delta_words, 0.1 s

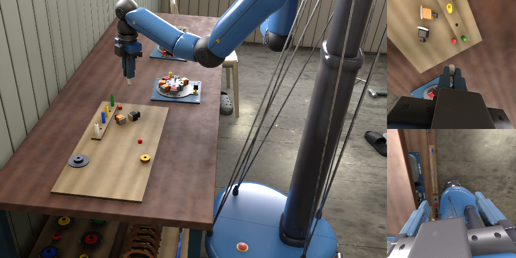R 304 676 1756, 0 100 0, 99 0 12, 94. L -193 647 1313, 0 100 0, -69 0 72, 11. Base. Camera 783, 3 55 83, 100 -5 0

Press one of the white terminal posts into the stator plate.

R right 0 L right 45 up 3 away 44 tipaway 0 close 10 B500500500
